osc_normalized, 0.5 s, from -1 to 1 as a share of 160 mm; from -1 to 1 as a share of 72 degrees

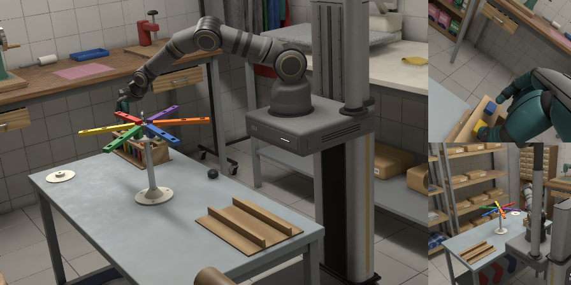R 440 -498 129, 26 -5 -97, 1 -100 5, 23, tips 13 16 105, 13 66 105, 5 37 62. Base. Camera 1199 1418 775, -48 -81 -35, -84 54 -9

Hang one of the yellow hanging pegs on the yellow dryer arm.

[-0.005, -0.003, -0.146, 0.000, 0.000, 0.000, 0.62, 0.000, 0.021, 0.000, 0.000, -0.026, 0.001, 0.000, 0.000, 0.000, 0.000, 0.000, 0.000]
